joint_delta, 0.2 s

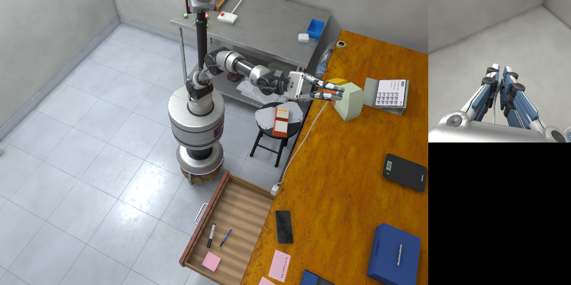R joints 28 22 51 -1 -17 -125, 632 -319 1685, 73 -38 57, 13 -74 -66, 10. Torso joints 11. Camera 572 -946 2299, -22 47 -85, 90 44 0

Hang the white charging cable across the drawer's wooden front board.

R546512484515500486490
